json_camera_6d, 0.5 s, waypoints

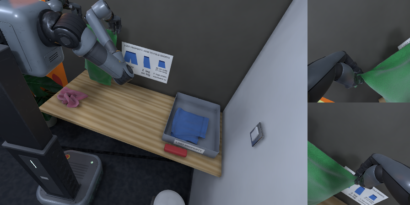R -253 -458 1056, -4 54 84, 33 -78 52, 0, tips 14 41 124, 24 52 124, 6 52 126, -13 47 121. L -493 -545 1087, -7 52 85, -33 79 -51, 0, tips 16 -37 124, 24 -52 125, 6 -52 125, -13 -48 121. Base. Camera 954, 14 -71 -69
{"right": {"position": [-0.253, -0.458, 1.056], "rotation": [-0.941, -0.304, 0.146, 0.334, -0.785, 0.522], "gripper": 0.000, "thumb": [0.014, 0.041, 0.124], "index": [0.024, 0.052, 0.124], "middle": [0.006, 0.052, 0.126], "ring": [-0.013, 0.047, 0.121]}, "left": {"position": [-0.493, -0.545, 1.087], "rotation": [0.942, 0.314, -0.118, -0.329, 0.795, -0.510], "gripper": 0.000, "thumb": [0.016, -0.037, 0.124], "index": [0.024, -0.052, 0.125], "middle": [0.006, -0.052, 0.125], "ring": [-0.013, -0.048, 0.121]}, "base": [0.000, 0.000, 0.000]}

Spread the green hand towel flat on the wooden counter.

{"right": {"position": [-0.253, -0.458, 1.056], "rotation": [-0.942, -0.303, 0.146, 0.333, -0.785, 0.522], "gripper": 0.000, "thumb": [0.023, 0.082, 0.100], "index": [0.022, 0.030, 0.113], "middle": [0.006, 0.037, 0.118], "ring": [-0.012, 0.047, 0.121]}, "left": {"position": [-0.493, -0.545, 1.087], "rotation": [0.942, 0.314, -0.118, -0.329, 0.795, -0.510], "gripper": 0.000, "thumb": [0.023, -0.079, 0.102], "index": [0.022, -0.027, 0.113], "middle": [0.006, -0.038, 0.118], "ring": [-0.012, -0.048, 0.121]}, "base": [0.000, 0.000, -0.025]}
